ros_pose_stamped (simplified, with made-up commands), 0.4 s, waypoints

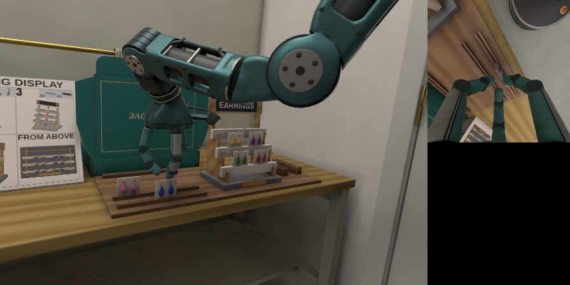R 458 232 81, 6 1 -100, -57 82 -3, 19, tips 0 -18 153, 16 9 152, -15 9 152. Base. Camera -99 390 254, 89 -42 -19, -42 -90 6
pose: {position: {x: 0.4577, y: 0.2323, z: 0.0808}, orientation: {x: -0.302, y: 0.953, z: -0.006, w: 0.032}}
gripper: {position: 0.0189}
thumb: {thumb_x: 0.0000, thumb_y: -0.0176, thumb_z: 0.1526}
index: {index_x: 0.0156, index_y: 0.0090, index_z: 0.1524}
middle: {middle_x: -0.0152, middle_y: 0.0088, middle_z: 0.1524}
base: {forward: 0.0000, left: 0.0000, turn_left: 0.000}

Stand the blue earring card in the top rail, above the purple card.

pose: {position: {x: 0.4576, y: 0.2324, z: 0.0653}, orientation: {x: -0.302, y: 0.953, z: -0.006, w: 0.032}}
gripper: {position: 0.0148}
thumb: {thumb_x: 0.0000, thumb_y: -0.0146, thumb_z: 0.1516}
index: {index_x: 0.0126, index_y: 0.0075, index_z: 0.1514}
middle: {middle_x: -0.0127, middle_y: 0.0073, middle_z: 0.1514}
